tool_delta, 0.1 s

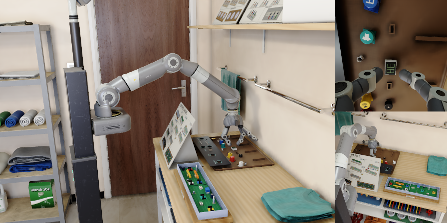R 366 683 1817, 5 100 1, 99 -5 14, 29, tips 0 -27 176, 30 123 159, 0 25 178, -30 125 157. Base. Camera 738, -1 26 97, 100 4 0

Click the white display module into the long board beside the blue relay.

R500500515500500500503t500498500i500502498m500501500 B500500500
